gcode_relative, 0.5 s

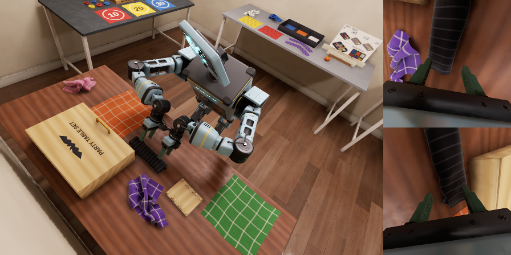R 583 -75 60, 47 -1 -88, 88 -2 47, 62. L 588 70 57, 47 -1 -88, -88 2 -47, 62. Base. Camera 1048 412 1005, -58 -29 -76, -63 75 19

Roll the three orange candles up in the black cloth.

T1 G91 G1 X-6.0 Y0.1 Z26.7
T2 G91 G1 X-6.9 Y0.5 Z26.9
